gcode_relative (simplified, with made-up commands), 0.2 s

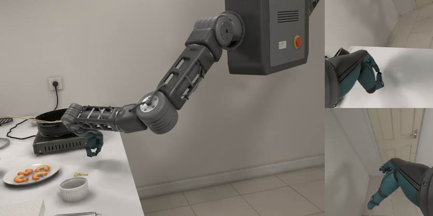R 356 -516 425, 56 -47 -68, -69 -72 -7, 96, tips 15 -12 123, 21 106 124, 4 106 125, -13 107 122. L 469 493 33, 16 4 -99, -44 90 -3, 2, tips 17 -33 106, 18 -57 108, 7 -43 69, -10 -41 61. Base. Camera -650 1116 490, 73 -65 -23, -68 -73 -9

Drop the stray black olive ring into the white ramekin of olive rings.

T2 G91 G1 X-28.0 Y31.8 Z10.3 A3.7 B-3.6 C1.7 S0.4
